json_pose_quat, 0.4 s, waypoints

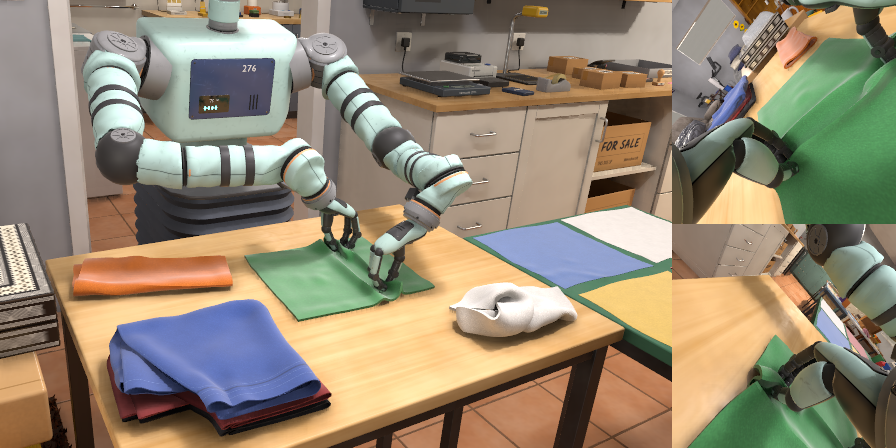R 457 80 814, 0 0 -100, 3 100 0, 3, tips 12 34 103, 18 49 105, 3 51 104. L 620 80 814, 0 0 -100, -5 100 0, 4, tips 14 -32 103, 17 -48 104, 3 -50 104. Base. Camera 1412 -520 1311, -79 49 -37, 51 86 6
{"right": {"position": [0.457, 0.080, 0.814], "rotation": [0.002, 0.015, 1.000, 0.002], "gripper": 0.003, "thumb": [0.012, 0.034, 0.103], "index": [0.018, 0.049, 0.105], "middle": [0.003, 0.051, 0.104]}, "left": {"position": [0.620, 0.080, 0.814], "rotation": [0.002, -0.024, 1.000, 0.001], "gripper": 0.004, "thumb": [0.014, -0.032, 0.103], "index": [0.017, -0.048, 0.104], "middle": [0.003, -0.050, 0.104]}, "base": [0.000, 0.000, 0.000]}

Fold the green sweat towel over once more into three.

{"right": {"position": [0.458, 0.079, 0.821], "rotation": [0.001, 0.015, 1.000, -0.012], "gripper": 0.000, "thumb": [0.014, 0.045, 0.099], "index": [0.017, 0.040, 0.102], "middle": [0.003, 0.048, 0.103]}, "left": {"position": [0.621, 0.078, 0.820], "rotation": [0.001, -0.024, 1.000, -0.012], "gripper": 0.000, "thumb": [0.014, -0.044, 0.099], "index": [0.017, -0.041, 0.101], "middle": [0.003, -0.046, 0.103]}}
